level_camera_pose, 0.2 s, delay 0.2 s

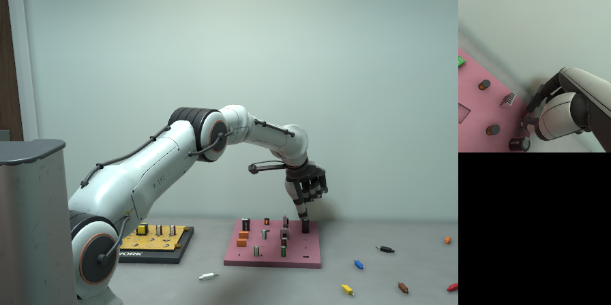R 215 547 1517, 26 97 -2, 18 -3 98, 0, tips 31 52 178, 32 86 179, 8 57 91, -14 53 83, -30 54 77. Base. Camera 593, -1 23 97, 100 3 0
R554637629526597498518497598000t500500500i500500500m500500500r500500500l500500500 B500500500

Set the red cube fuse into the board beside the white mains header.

R554633629526597498518497598000t499497499i500497499r499500500l501500500
